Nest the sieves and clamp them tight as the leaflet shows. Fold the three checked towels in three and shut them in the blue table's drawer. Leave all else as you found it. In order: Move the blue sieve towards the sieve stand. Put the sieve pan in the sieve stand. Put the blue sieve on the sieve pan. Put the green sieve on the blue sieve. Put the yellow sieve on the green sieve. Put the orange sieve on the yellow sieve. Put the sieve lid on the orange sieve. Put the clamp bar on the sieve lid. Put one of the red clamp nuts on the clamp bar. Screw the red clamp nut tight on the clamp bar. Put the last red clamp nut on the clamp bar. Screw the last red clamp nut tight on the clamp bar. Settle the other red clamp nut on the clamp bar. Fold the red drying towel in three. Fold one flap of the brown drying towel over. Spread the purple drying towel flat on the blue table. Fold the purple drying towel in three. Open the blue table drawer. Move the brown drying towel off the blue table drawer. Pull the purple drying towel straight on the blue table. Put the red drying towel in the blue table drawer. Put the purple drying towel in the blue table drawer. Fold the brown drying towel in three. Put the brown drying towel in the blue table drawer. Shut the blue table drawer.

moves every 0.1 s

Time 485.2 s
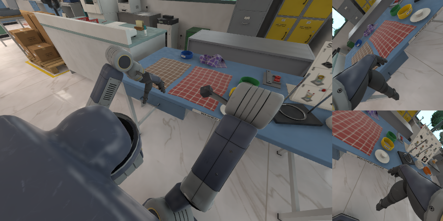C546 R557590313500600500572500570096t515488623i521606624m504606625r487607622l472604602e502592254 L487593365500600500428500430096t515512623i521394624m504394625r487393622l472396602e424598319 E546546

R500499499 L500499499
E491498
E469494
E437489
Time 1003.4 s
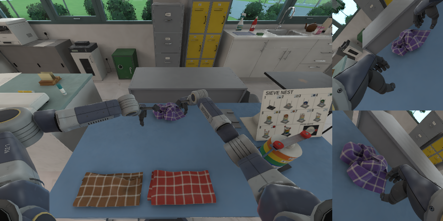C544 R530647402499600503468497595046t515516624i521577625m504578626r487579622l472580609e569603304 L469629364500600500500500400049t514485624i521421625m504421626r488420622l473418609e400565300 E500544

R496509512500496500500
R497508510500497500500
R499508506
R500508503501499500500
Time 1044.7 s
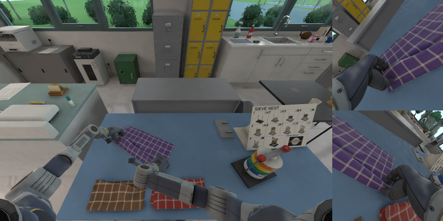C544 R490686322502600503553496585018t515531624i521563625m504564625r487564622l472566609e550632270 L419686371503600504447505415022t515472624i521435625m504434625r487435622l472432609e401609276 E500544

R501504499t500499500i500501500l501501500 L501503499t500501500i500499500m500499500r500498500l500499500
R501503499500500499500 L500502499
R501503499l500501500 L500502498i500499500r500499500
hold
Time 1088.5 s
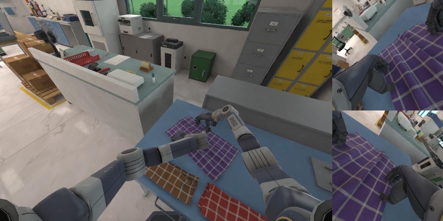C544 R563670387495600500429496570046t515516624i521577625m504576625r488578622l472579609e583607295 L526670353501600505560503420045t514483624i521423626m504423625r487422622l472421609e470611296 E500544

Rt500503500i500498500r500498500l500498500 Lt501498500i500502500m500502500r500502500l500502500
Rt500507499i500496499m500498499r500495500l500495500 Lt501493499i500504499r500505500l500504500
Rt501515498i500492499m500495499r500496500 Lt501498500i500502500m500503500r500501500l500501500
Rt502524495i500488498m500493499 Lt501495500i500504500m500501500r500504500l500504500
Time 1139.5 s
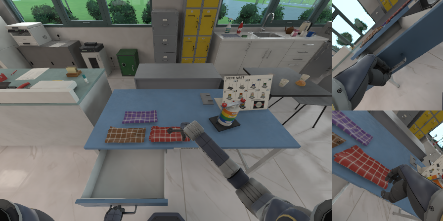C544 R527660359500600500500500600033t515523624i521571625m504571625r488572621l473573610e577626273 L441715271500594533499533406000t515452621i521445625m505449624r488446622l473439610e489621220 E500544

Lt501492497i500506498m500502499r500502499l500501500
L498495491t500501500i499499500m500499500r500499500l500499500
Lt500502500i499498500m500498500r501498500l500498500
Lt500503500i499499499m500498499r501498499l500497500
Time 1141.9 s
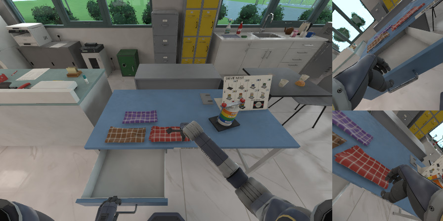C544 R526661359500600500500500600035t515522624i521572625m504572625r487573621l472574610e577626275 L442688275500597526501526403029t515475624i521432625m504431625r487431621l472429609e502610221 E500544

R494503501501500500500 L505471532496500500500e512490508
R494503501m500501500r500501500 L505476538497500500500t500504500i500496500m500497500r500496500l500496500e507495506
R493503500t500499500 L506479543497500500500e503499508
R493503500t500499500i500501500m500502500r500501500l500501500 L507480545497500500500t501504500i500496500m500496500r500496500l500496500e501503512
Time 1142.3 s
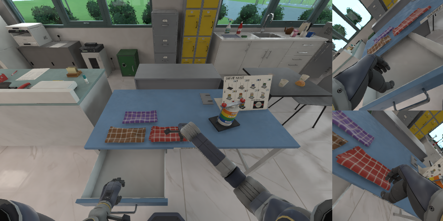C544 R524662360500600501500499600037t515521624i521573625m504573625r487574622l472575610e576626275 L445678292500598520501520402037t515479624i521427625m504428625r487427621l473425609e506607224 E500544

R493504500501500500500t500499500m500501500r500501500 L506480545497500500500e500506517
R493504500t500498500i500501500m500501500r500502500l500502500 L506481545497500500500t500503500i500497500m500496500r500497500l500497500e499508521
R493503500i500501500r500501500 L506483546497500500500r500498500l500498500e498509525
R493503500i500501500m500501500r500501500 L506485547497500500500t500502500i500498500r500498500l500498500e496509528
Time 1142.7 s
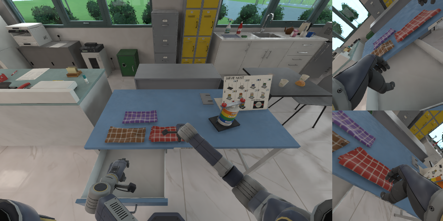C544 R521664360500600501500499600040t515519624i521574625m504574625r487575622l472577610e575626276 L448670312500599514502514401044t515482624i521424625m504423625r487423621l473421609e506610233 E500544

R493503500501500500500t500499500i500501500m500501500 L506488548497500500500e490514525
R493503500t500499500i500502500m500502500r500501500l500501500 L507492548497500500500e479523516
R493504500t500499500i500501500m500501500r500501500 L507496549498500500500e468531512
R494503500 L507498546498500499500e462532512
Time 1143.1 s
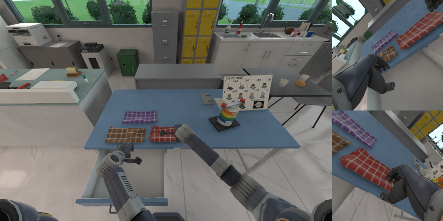C544 R518666361500600502500498600043t515518624i521576625m504576625r487576622l472578610e573626277 L450667331500600510502510400045t515483624i521423625m504423625r487423621l473420609e497619242 E500544

R496501500501500500500 L504500527e463527502
L502500508500500500500e466521489
Le467518484
R500499498 Le467516486
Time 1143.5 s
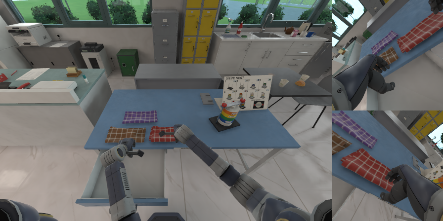C544 R517666361500600503500497600043t515518624i521576625m504576625r487576622l472578610e573626277 L451667338500600508502508400045t515483624i521423625m504423625r487423621l473420609e482629239 E500544

L501500498e467513488
Le467511490
Le469509493
Le472507495
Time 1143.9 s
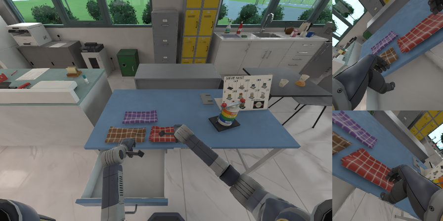C544 R517666361500600503500497600043t515518624i521576625m504576625r487576622l472578610e573626277 L452668338500600509502508400045t515483624i521423625m504423625r487423621l473420609e469634234 E500544

Le475505497
Le478504498
Le481503499
Le484502500
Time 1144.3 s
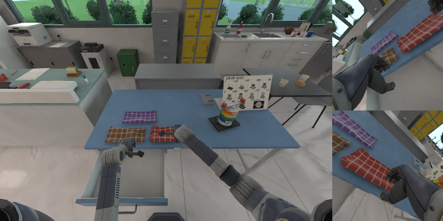C544 R517666361500600503500497600043t515518624i521576625m504576625r487576622l472578610e573626277 L452667338500600509502509400045t515483624i521423625m504423625r487423621l473420609e460636233 E500544

hold
R499500499t500499500i500501500m500501500r500501500l500501500 L500500505e480503507
R497501499 L503500524498500500500e452505529
R495503500t500499500r500501500l500501500 L506499541497501500500e438501551
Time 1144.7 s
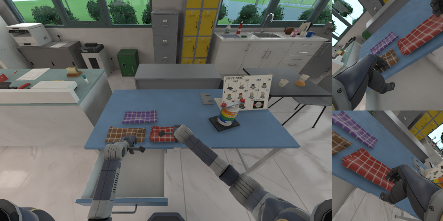C544 R517666361500600503500497600044t515517624i521576625m504577625r487577622l472579610e573626278 L453667343501600508502508400045t515483624i521423625m504423625r487423621l473420609e449637238 E500544

R494504501 L503500543497500500500
R494503501 L505500537498500500500
R497501499501500500500 L504499524498500500500
L503498512
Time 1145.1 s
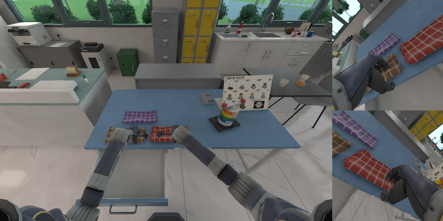C544 R515668361500600503500497600045t515517624i521577625m504577625r487577622l472579610e572626278 L455668358500600503501503400045t515483624i521423625m504423625r487423621l473420609e432634257 E500544

R500499498
R500499499 L501499500
hold
hold
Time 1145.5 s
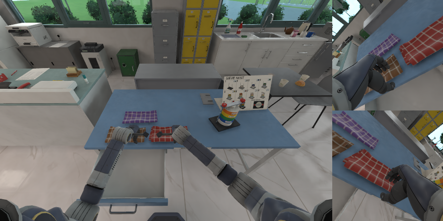C544 R515668361500600504500496600045t515517624i521577625m504577625r487577622l472579610e572626278 L455667360501600503502503400045t515483624i521423625m504423625r487423621l473420609e431633259 E500544

hold
hold
L500501498
hold
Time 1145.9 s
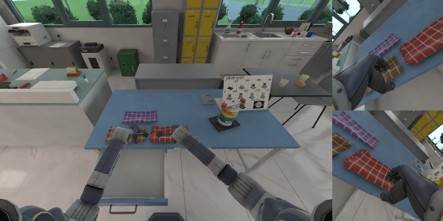C544 R515668361500600504500496600045t515517624i521577625m504577625r487577622l472579610e572626278 L455668360501600503502503400045t515483624i521423625m504423625r487423621l473420609e431633259 E500544

hold
L501500499
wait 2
B500502500
B500510500
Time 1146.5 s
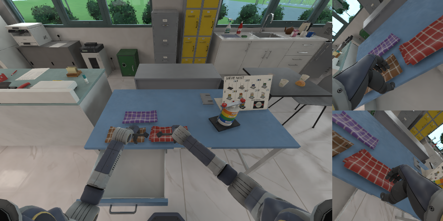C544 R515668361500600504500496600045t515517624i521577625m504577625r487577622l472579610e571626278 L455668360500600503501503400045t515483624i521423625m504423625r487423621l473420609e431633259 E500544

B500523500
B500535500
B501545500
B501553500
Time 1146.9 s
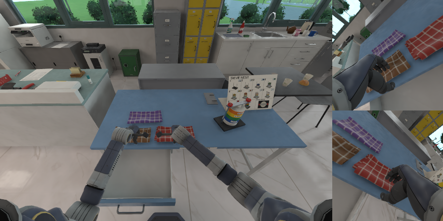C544 R514668361500600504500496600045t515517624i521577625m504577625r487577622l472579610e570626279 L454668360500600503502503400045t515483624i521423625m504423625r487423621l473420609e430633259 E500544

B501558500
B500560500
B501559500
B501555500
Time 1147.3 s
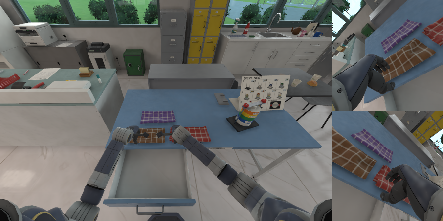C544 R515668361500600504500496600045t515517624i521577625m504577625r487577622l472579610e572626278 L455668360501600503501503400045t515483624i521423625m504423625r487423621l473420609e432633259 E500544

B501548500
B500540500
B500530500
B500518500
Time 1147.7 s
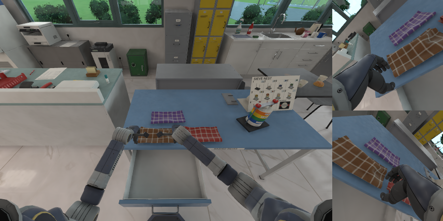C544 R516668361501600504500496600045t515517624i521577625m504577625r487577622l472579610e574626278 L456668360501600503502503400045t515483624i521423625m504423625r487423621l473420609e433633259 E500544

hold
hold
hold
hold
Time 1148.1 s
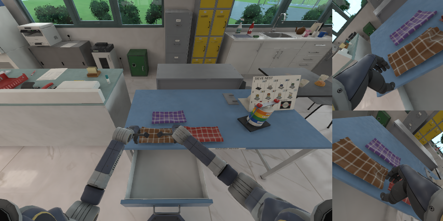C544 R515668361500600504500496600045t515517624i521577625m504577625r487577622l472579610e571626278 L455668360500600503501503400045t515483624i521423625m504423625r487423621l473420609e431633259 E500544

hold
hold
hold
hold
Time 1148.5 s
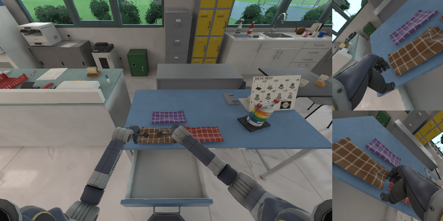C544 R515668361500600504500496600045t515517624i521577625m504577625r487577622l472579610e572626278 L455668360501600503502503400045t515483624i521423625m504423625r487423621l473420609e432633259 E500544

hold
R501501501 L501501501
R501503503 L501503503t500499500r500501500l500501500
R501507505 L502506506i500501500
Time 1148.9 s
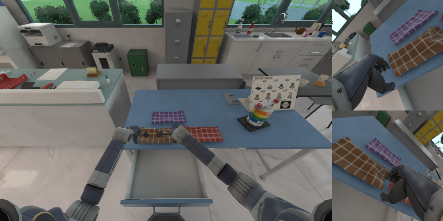C544 R515669362500600504500496600045t515517624i521577625m504577625r487577622l472579610e571626279 L455669361500600503501503400045t515483624i521423625m504423625r487423621l473421609e431633259 E500544

R501510508t500501500r500499500l500499500 L503509509i501500500l500502500
R502512511t501505500i500498500m500499500 L504513512501501500500t500495500i500502500m500501500r500501500l500501500
R503514513t500502500m500498500r500498500l500499500 L504514513t500499500i500502500m500502500r500502500l500501500
R503515512t500505499i500497500l500499500 L504514512t500495499i500503500m500501500l500501500
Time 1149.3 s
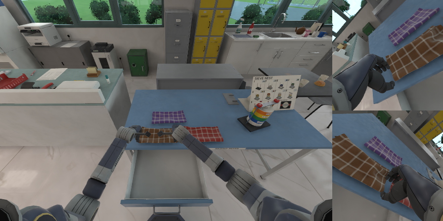C544 R516674367500600503500497600041t515520624i521575625m504576625r487576622l472578610e570624281 L456674366501600503501503400041t515480624i521425625m504424625r487424621l473422609e430632264 E500544

R502514510t500499500i500499500 L503513510501500501500t500501500i500501500m500501500r500501500
R501512506 L502513507
R501511503 L501512503
R501510500 L501510501
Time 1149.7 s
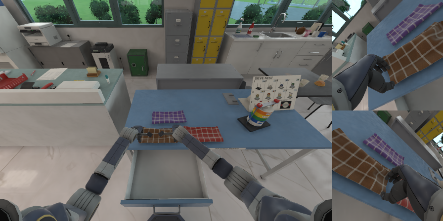C544 R516680370500600503500497600040t515520624i521574625m504575625r487575622l472578610e569624283 L457680369500600504501504400040t515480624i521426625m504425625r487425621l473423609e430631267 E500544

R500509499 L501508500
R501506499 L500506499
R500503499 L500503499
L500501499
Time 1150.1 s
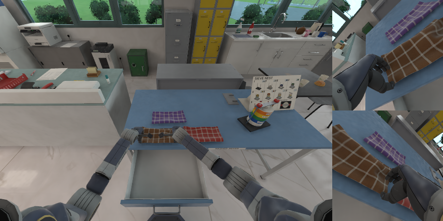C544 R516683371500600504500496600040t515519624i521574625m504575625r487575622l472578610e568624283 L457683370500600504501504400040t515481624i521426625m504425625r487425621l473423609e431631267 E500544

hold
hold
R499502499 L502502499
R498505500 L502504499
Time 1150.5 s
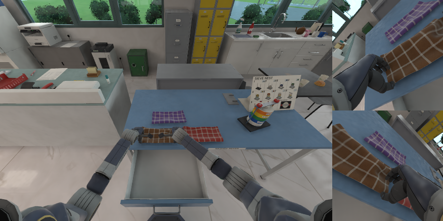C544 R516684371500600504500496600040t515519624i521574625m504575625r487575622l472578610e568624283 L458684370500600504501504400040t515481624i521426625m504425625r487425621l473423609e431631267 E500544

R499505500 L501505500
R499505500 L500505500
R500505499 L500505499
R500505499 L500505499
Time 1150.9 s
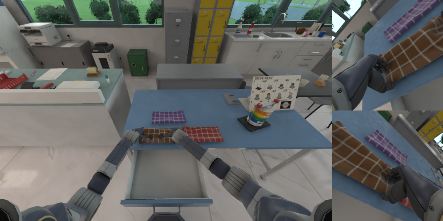C544 R515687371500600504500496600040t515519624i521574625m504575625r487575622l472578610e567624283 L458686370500600504501504400040t515481624i521426625m504425625r487425621l473423609e431631267 E500544

R501505498 L501505499
R500505499t500502500i500498500m500497500r500497500l500497500 L501505499t500498500i500502500m500503500r500503500l500503500
Rt501510499i500496500m500498500r500494500l500494500 L500504499t501490499i500505500m500502500r500505500l500505500
R501505500500500500500t502521495i500490498m500495499 L500504500t502478495i500511498m500504499l500505500
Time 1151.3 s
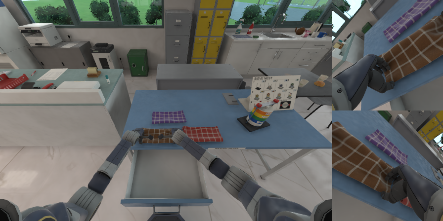C544 R515688372500600504500496600033t515524624i521572625m504573625r487571622l472573610e566624284 L458688371500600504501504400034t515477624i521429625m504427625r488429621l473427609e431631269 E500544

R501505501t503533489i500484496m500491498r500496500l500496500 Lt504465489i499517496m500508498r500504500l500504500
R501504500500500500500t503532487i499481495m500489498r500496500l500496500 L500503501t503468487i499518495m500511498r500504500l500504500
R501503499t502521491i499485496m500492498r500495500l500495500 L500502499501500500500t502481492i500514496m500509499r500505500l500505500
R501503498500500500500t501511496i500487497m500494499r500494500l501494500 L500502499i500514496m500507499r500506500l500506500
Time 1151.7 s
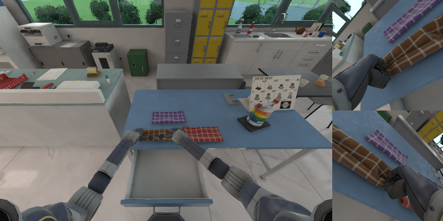C544 R515688372500600505500495600000t517548617i520562623m504563623r487566622l472569610e566624283 L458688371500600505500505400000t518451616i521438624m504436623r488433621l473431609e431631268 E500544

R501503499t501510496r500495500l501494500 Lt500491497i500513496m500505499r500506500l500506500
R501503500500500500500t501511495i500486496m501494499r500496500l500495500 L500502500500500500500i499514496m500505499r500505500l500505500
R500503500501500500500t501511496m501494499r500496500l500496500 Lt499492497m500505499
Rt501514493i499485495m500493498 L500503500501500500500t500488495i499516495m500506499r500502500l500502500
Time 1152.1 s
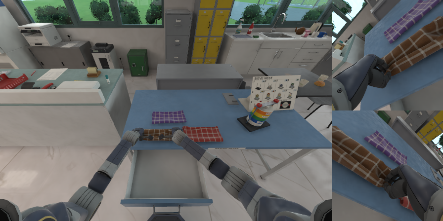C544 R515688373499600507500493600000t517547619i521561624m504562624r487560622l472561610e566624284 L458688372500600507500507400000t518451618i520438625m504439624r488440621l473438609e431631269 E500544

R501504499t502517491i499483494m500492497r500497500l500498500 L500503500t501485493i500518494m500507498r500502500l500502500
R501504500501500499500t502518491m500491497l500498500 L500503500501500500500t501483492i500519493m501508497r500502500l500502500
Rt502520490i499481493m501490497 L500503500501500500500t501482491i499521492m501509497r500503500l500503500
R501504500502500500500t502521489r500499500 L500503500501500500500t501481490
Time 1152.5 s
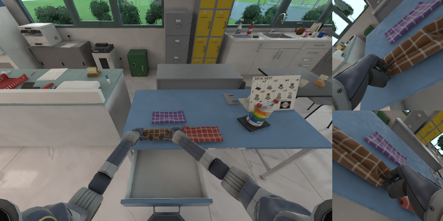C544 R515688374500600509499491600000t518547619i522561625m504561625r487557622l472559610e566624284 L458688373500600509500509400000t519451618i521438625m504440624r488443622l473441609e432631268 E500544

R501504500502501500500i498480492m500490496r500498500l500498500 L500503500502500500500m500510496r500502500
R500504499502501500500t502522488m500489496r500498500e501500500 L500503499502500500500t501480489i499522491l500501500
Ri498479492 L499503499i499523491r500501500l500501500
Rr500499500l500499500 Lm501510496r500501500
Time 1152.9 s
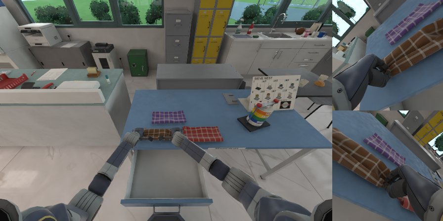C544 R515688374499599512500488599000t517547619i520561625m504560625r487555622l472557610e567625283 L458688373500599512500512401000t518450618i518438626m503440624r488445622l473442609e432631267 E500544

R502504500500500499500m501489495r500499500 Ll500501500
Rt503523487i500478491m501488495r500499500l500499500 Lt502480489r500501500
Rr500499500 Li503524491
Ll499501500
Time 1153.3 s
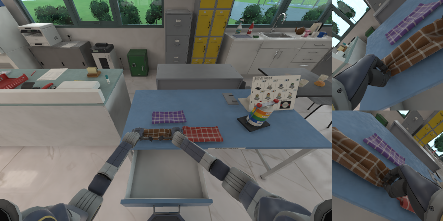C544 R515688374500599513500487599000t520547620i527559625m504560625r487554622l472556610e567625283 L458688373500599512500512401000t518450619i515438626m504442624r488446622l473443609e432631267 E500544

Rt500524487r500499500l500499500 L500503499500500500500m501509496r500501500
Ri491481492 Lt502479488l500501500
Rm500488495 Lm501509496
Ri492479491r500499500l500499500
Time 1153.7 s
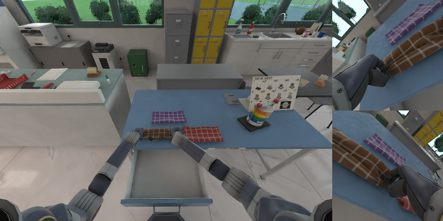C544 R515688374500599513500487599000t516549620i523560626m503560625r487553622l472555610e567625283 L458688373500599513500513401000t518450619i515438626m504442624r488446622l473444609e432631267 E500544

Li504524490
Rt505523487i500476490
hold
R502504498
L499502498
R502502498 L499501499
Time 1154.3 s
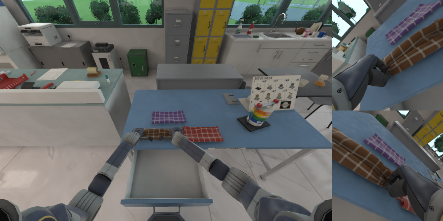C544 R515687374500599513500487599000t515549620i515561626m503558625r487553622l472555610e567625283 L458688373500599513500513401000t519450619i516438626m504442624r488446622l473444609e432632267 E500544

R503500499 L500499499t501479488
R503496499498500500500 L500495500498499501500
R502491499 L500491500i504525490
R501487500498500500500t504524486 L500486501499500500500m501510496r500501500l500501500
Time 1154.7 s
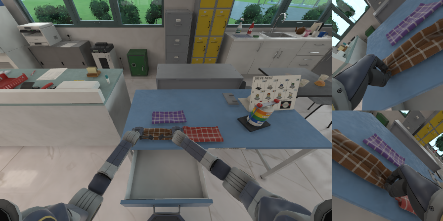C544 R516685373500599510500490599000t515549620i516561626m503558625r487553622l472555610e568624282 L458685373499599510500510401000t520450619i518438626m504442624r488446622l473444609e432631267 E500544

R501485500498500500500m501489495 L500484501498500499500
R500482501498500500500 L500483502498500500500e493494510
R501480503497500500500r500499500l500499500 L500480503498500500500t499478487
R501478504497500500500 L500478504497500500500
